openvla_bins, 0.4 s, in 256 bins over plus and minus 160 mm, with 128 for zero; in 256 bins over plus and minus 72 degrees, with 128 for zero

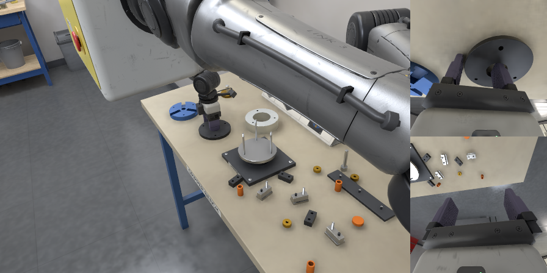R 269 -5 578, 11 81 57, 46 47 -75, 94. L 24 -49 1256, 11 81 57, 31 52 -80, 58. Base. Camera 698, -11 -81 -58

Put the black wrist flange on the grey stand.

128 128 128 128 128 128 255 128 128 128 128 128 128 49 128 128 128
